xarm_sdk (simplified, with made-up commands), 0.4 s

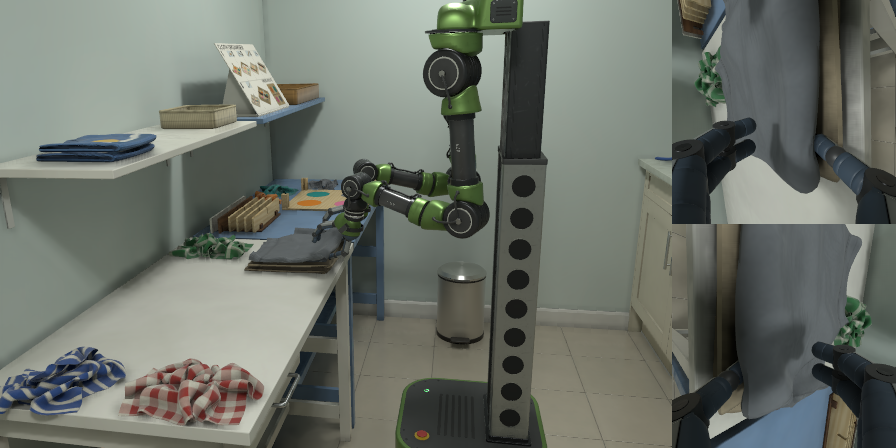R 475 -84 873, 71 18 -68, 66 17 73, 57, tips 0 -39 146, 12 35 146, -12 34 146. L 465 84 873, 71 -19 -68, -66 17 -73, 53, tips 0 36 146, 12 -35 147, -12 -35 147. Base. Camera 56 1791 1451, 20 -94 -28, -98 -20 -3
right.set_servo_cartesian([474.7, -83.6, 873.4, 133.2, 0.1, 104.7])
right.set_gripper_position(383)
right.move_thumb(0.0, -39.4, 145.9)
right.move_index(11.5, 34.8, 146.4)
right.move_middle(-11.5, 34.3, 146.4)
left.set_servo_cartesian([464.7, 83.9, 873.2, -132.7, -0.3, -104.9])
left.set_gripper_position(360)
left.move_thumb(0.0, 35.7, 145.6)
left.move_index(11.5, -34.8, 146.6)
left.move_middle(-11.5, -34.8, 146.6)
base.move(0.0, 0.0, 0.0)

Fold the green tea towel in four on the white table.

right.set_servo_cartesian([429.7, -83.9, 873.1, 133.1, 0.1, 104.7])
right.set_gripper_position(367)
right.move_thumb(0.0, -36.2, 145.2)
right.move_index(11.5, 35.2, 146.5)
right.move_middle(-11.5, 34.7, 146.5)
left.set_servo_cartesian([420.0, 83.6, 873.0, -132.7, -0.3, -105.0])
left.set_gripper_position(362)
left.move_thumb(0.0, 35.8, 145.6)
left.move_index(11.5, -35.2, 146.7)
left.move_middle(-11.5, -35.2, 146.7)
base.move(-0.1, 0.2, 0.0)
